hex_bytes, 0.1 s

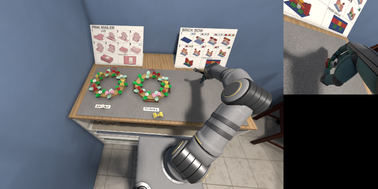R 439 594 545, -5 100 5, 73 0 69, 13, tips 14 20 91, 14 56 91, 5 37 56. Base. Camera 1503, 0 81 58, 100 0 0

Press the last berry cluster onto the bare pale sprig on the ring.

8057D880980797080CE0F8008008008008008008008007F4800800800
